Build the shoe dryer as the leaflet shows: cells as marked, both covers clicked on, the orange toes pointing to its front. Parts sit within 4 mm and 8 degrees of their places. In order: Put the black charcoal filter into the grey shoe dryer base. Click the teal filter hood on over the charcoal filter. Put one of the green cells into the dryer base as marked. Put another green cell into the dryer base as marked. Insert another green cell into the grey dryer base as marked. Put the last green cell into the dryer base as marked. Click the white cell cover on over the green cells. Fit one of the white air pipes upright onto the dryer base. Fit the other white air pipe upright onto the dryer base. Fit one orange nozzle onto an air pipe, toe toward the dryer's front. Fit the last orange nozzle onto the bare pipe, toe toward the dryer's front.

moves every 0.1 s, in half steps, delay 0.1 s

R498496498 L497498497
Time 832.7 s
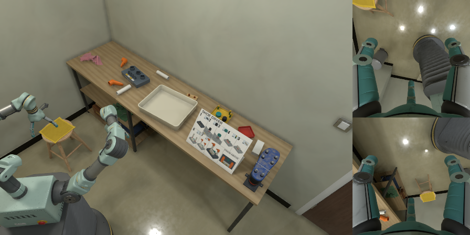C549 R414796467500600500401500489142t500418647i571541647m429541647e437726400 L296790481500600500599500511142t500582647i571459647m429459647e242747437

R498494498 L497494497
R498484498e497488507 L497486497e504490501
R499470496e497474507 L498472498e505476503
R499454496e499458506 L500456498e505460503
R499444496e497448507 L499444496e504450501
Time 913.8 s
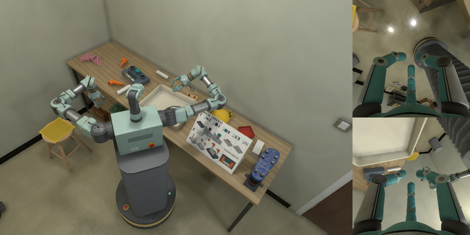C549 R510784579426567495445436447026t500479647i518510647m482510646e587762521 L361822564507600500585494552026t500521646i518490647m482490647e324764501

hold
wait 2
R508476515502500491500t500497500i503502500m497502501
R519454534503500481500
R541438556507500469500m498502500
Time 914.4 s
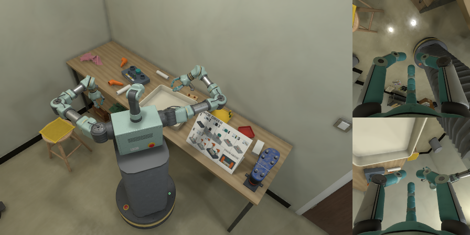C549 R511784579427568495444436447027t500479647i519511647m482510646e586763522 L361822564507600500585494552026t500521646i518490647m482490647e324764501

R561438563507500463500m499501500
R585448561506500459500
R601464551506500457500
R613486538508500457500
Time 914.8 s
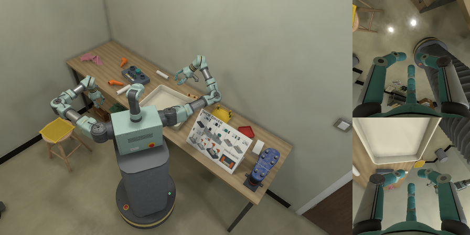C549 R523774591444583498432453444032t500476647i521512647m480512647e577762538 L361822565507600500585494552026t500521646i518490647m482490647e324764501

R618506528508498457500
R622524519508498457500
R621536513506498457500e510472481
R617546508505498455500e515478471
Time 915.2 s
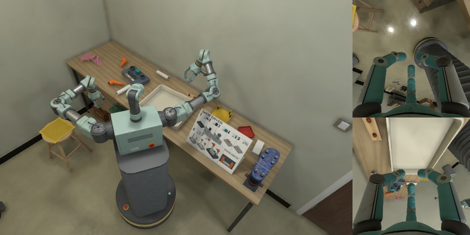C549 R545776597466594502423473442032t500476647i521512647m479512647e578756536 L361822564507600500585494552026t500521646i518490647m482490647e324764501

R614552502505498455500
R611558499506500457500
R608564496507500461500
R607568492504498468500
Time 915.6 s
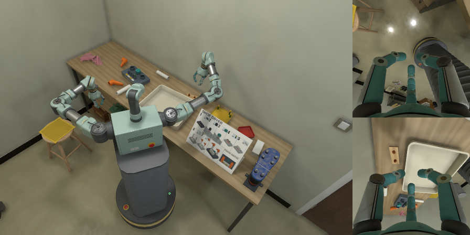C549 R565786598491599504419495441032t500476647i521512647m479512647e581756531 L361822564507600500585494552026t500521646i518490647m482490647e324764501

R605572490504498474500
R602574489502500483500
R600578487
R596582486
